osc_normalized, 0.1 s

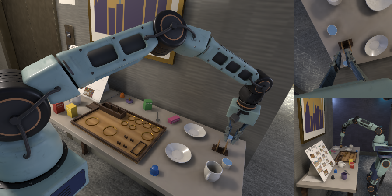R 601 -395 85, 17 0 -98, 0 100 0, 17. Base. Camera -70 -339 521, 77 43 -46, 53 -84 10

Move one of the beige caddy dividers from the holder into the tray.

[0.001, 0.004, -0.021, 0.000, 0.000, 0.000, 0.76, 0.000, 0.000, 0.000]
